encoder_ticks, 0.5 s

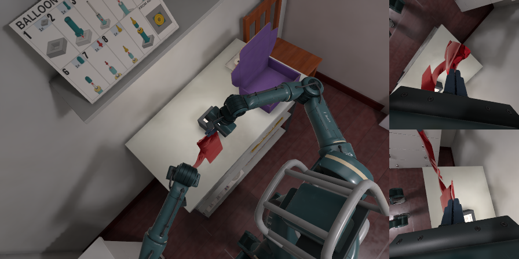R joints 95 39 -72 104 89 -75 -28, 504 -63 353, 37 45 -81, 91 -1 41, 2. L joints 107 39 -81 111 87 -100 9, 461 145 347, 37 7 -93, 81 46 36, 2. Torso joints 377. Base. Camera 128 152 1247, 43 -19 -88, -70 -68 -20
3126,2494,1230,3236,3066,1194,1725,2,3261,2487,1122,3308,3039,906,2151,2,377,0,0,2048

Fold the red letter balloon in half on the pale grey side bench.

3120,2510,1232,3253,3066,1195,1724,0,3260,2474,1096,3252,2996,936,1848,0,377,0,0,2048
